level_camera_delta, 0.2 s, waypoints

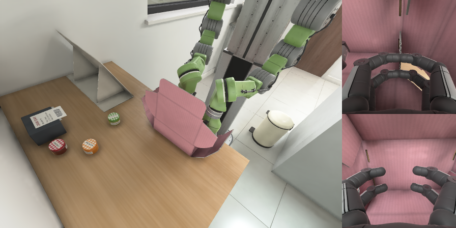R 102 564 506, -1 100 -1, 77 0 -64, 46, tips 18 -30 130, 18 32 131, -18 30 131, -18 -31 131. L 176 548 375, -17 96 -20, 77 0 -64, 0, tips 18 6 128, 18 -4 128, -18 -5 130, -18 5 130. Base. Camera 619, 8 72 69, 99 -11 0

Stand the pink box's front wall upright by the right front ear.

R501472507500500500494t500501500i500496499m500496500r500504500 L500514499500500500500t500482488i500527478m500529475r500472475 B500500500
